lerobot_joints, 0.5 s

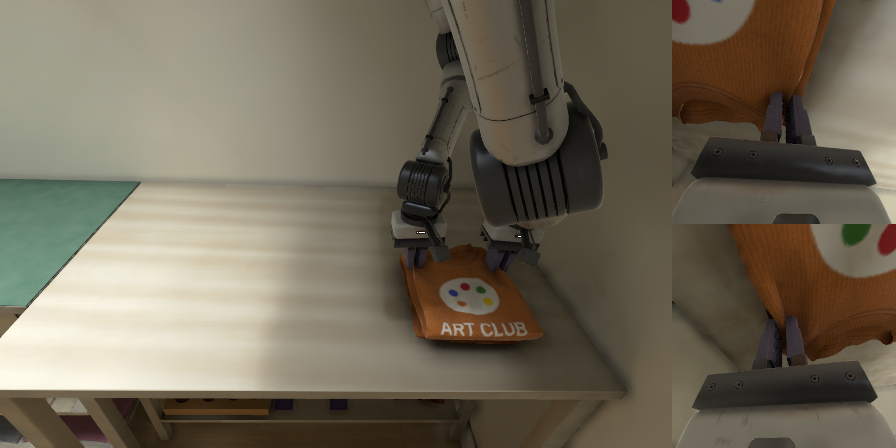R joints 29 -2 -77 56 33 -70 -33, 360 57 840, -7 -1 -100, -99 -7 7, 10. L joints 42 14 -126 93 26 -62 29, 192 50 840, 7 0 -100, -100 -7 -7, 9. Torso joints 709. Base. Camera 56 -512 1308, -4 82 -57, 100 7 3
{"right_j1.pos": 28.6, "right_j2.pos": -1.8, "right_j3.pos": -76.7, "right_j4.pos": 55.5, "right_j5.pos": 33.5, "right_j6.pos": -69.7, "right_j7.pos": -32.9, "right_grip.pos": 10, "left_j1.pos": 41.8, "left_j2.pos": 14.1, "left_j3.pos": -126.3, "left_j4.pos": 93.1, "left_j5.pos": 25.5, "left_j6.pos": -61.8, "left_j7.pos": 29.3, "left_grip.pos": 10, "t1.pos": 709.5, "forward.pos": 0.0, "left.pos": 0.0, "turn_left.pos": 0.0}

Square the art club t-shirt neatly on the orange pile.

{"right_j1.pos": 28.2, "right_j2.pos": -1.6, "right_j3.pos": -76.8, "right_j4.pos": 56.1, "right_j5.pos": 33.1, "right_j6.pos": -69.8, "right_j7.pos": -32.4, "right_grip.pos": 5, "left_j1.pos": 42.1, "left_j2.pos": 14.4, "left_j3.pos": -126.2, "left_j4.pos": 93.0, "left_j5.pos": 25.8, "left_j6.pos": -61.4, "left_j7.pos": 28.9, "left_grip.pos": 5, "t1.pos": 709.6, "forward.pos": 0.0, "left.pos": -0.1, "turn_left.pos": 0.0}
